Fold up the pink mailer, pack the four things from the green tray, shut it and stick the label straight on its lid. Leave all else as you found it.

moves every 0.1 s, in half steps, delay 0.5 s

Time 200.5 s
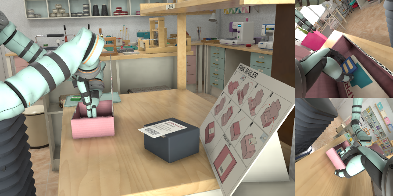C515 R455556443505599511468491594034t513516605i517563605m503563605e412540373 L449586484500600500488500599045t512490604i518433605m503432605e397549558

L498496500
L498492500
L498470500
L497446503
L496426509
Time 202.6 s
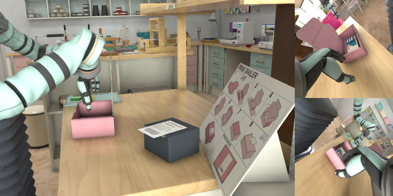C515 R455556444505599511468491594034t513516605i517563605m503563605e412540373 L439566539500600500445500584055t512494604i518427605m503427605e370536596

L459506560500462500500
L459506560502464500500
L459506560502464501500
L459506560500462502500
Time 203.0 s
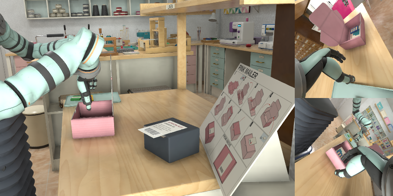C515 R455556444505599511468491594034t513516605i517563605m503563605e412540373 L431568554500600500424500565055t512494604i518427605m503427605e352532602

L460506562500462500500e437496487
L462504561502462500500e440504482
L461508557502464501500
L468528545502470501500
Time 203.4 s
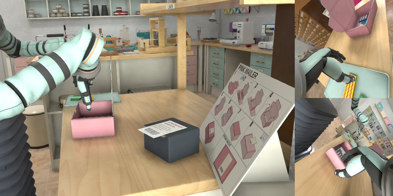C515 R455556444505599511468491594034t513516605i517563605m503563605e412540373 L422569568500600500409500541055t512494604i518427605m503427605e334528604

L477546532500478500500
L488532517500488500500
hold
hold
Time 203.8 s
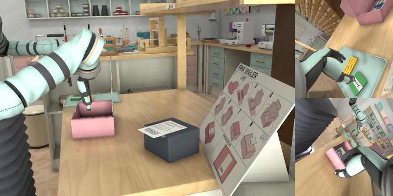C515 R455556444505599511468491594034t513516605i517563605m503563605e412540373 L413571581500600499401500513055t512494604i518427605m503427605e320526601

hold
hold
hold
L499496496
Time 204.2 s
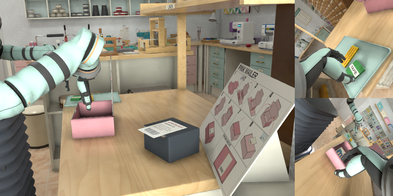C515 R455556444505599511468491594034t513516605i517563605m503563605e412540373 L409578588500600499400500499055t512494604i518427605m503427605e313529597

hold
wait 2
L498526499t501497500i500502500m500501500
L500552498500498500500t501492500i500505500m500503500
L500546500t501497500i500502500m500501500
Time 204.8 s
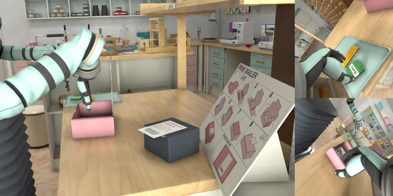C515 R455556444505599511468491594034t513516605i517563605m503563605e412540373 L409578587500600500400500499055t512494604i518427605m503427605e313530597

L498528499t500501500i500499500
L498512499i500498500
hold
hold
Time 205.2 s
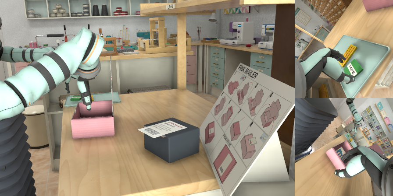C515 R455556444505599511468491594034t513516605i517563605m503563605e412540373 L409582587500600500400500499053t512493604i518428605m503428605e313531596

hold
hold
hold
L498498500m500499500
